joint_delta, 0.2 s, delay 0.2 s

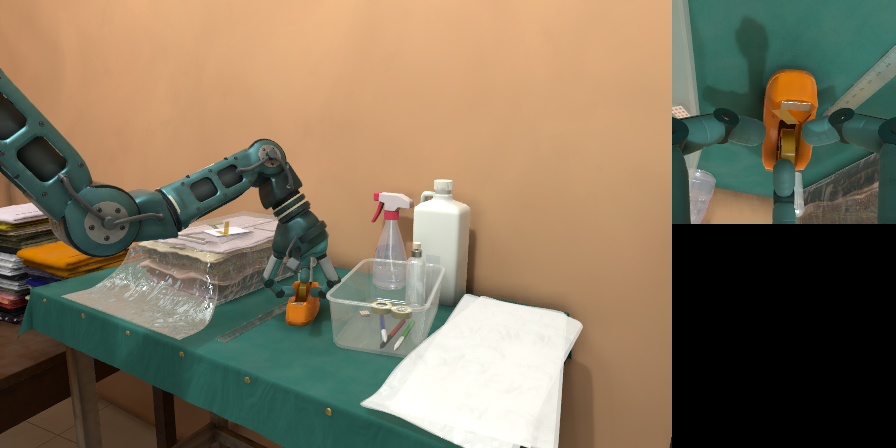R joints 13 28 81 -26 -87 -102, 587 -132 53, 28 17 -95, -4 99 16, 32, tips 0 -24 137, 21 12 136, -21 12 136. Torso joints 628. Camera -76 -643 351, 81 54 -21, 55 -83 0

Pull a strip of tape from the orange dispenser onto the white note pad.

R529494508549550340502t500499500i501501500m499501500
